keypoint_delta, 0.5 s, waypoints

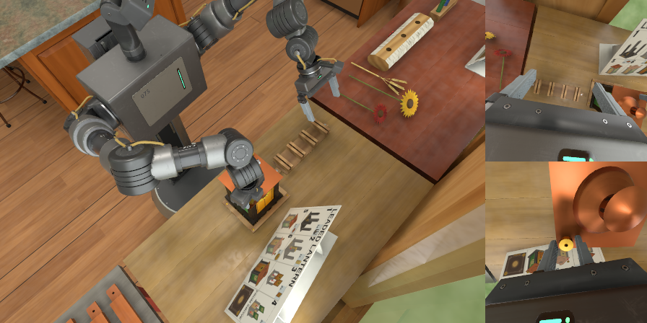R -56 945 359, 1 100 -1, 56 0 83, 34. L 180 798 603, 35 88 -31, -71 3 -71, 110. Base. Camera 1142, -7 88 46, 100 8 0

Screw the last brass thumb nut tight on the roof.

R501501499546500494453500508 L500500500 B500500500
